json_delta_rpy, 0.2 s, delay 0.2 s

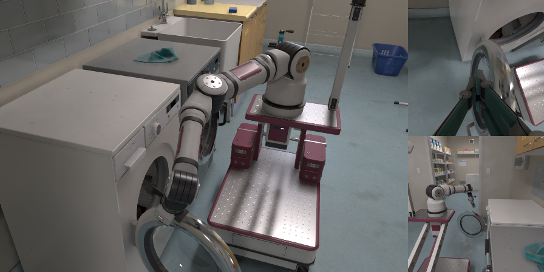R 884 -270 703, -33 -37 -87, -93 28 24, 0. Camera 1566 39 1435, -83 -23 -51, -29 96 4

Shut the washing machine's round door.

{"arm": {"position": {"x": -20.9, "y": 12.1, "z": -9.6}, "rotation": {"roll": 0.1, "pitch": -0.1, "yaw": 0.3}}}
